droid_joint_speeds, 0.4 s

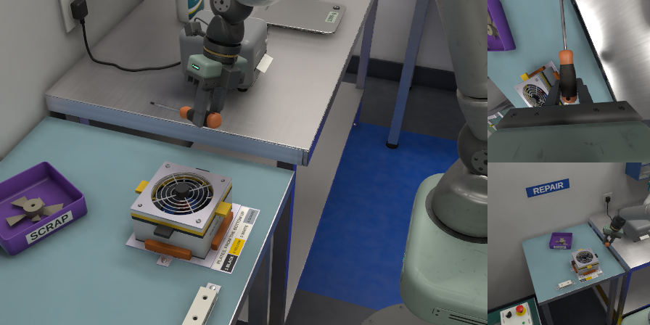R joints 10 18 11 105 18 51 14, 548 57 923, 13 30 -94, -40 -85 -33, 30. Torso joints 397. Base. Camera 191 894 1586, 24 -72 -65, -95 -32 0

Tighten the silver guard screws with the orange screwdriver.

[-0.20, 0.07, -0.06, 0.09, -0.54, -0.23, -0.13, 1.00, 0.000, 0.000, 0.000, 0.000]
